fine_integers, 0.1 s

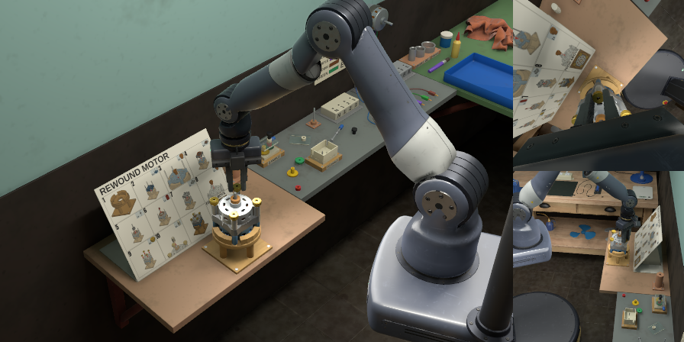R 534 -107 159, 0 1 -100, -89 -46 0, 19. Base. Camera 54 1064 1189, 27 -74 -62, -94 -34 -1
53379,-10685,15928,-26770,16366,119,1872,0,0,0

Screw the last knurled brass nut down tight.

53344,-10731,15968,-22085,22276,110,917,-1,7,-5
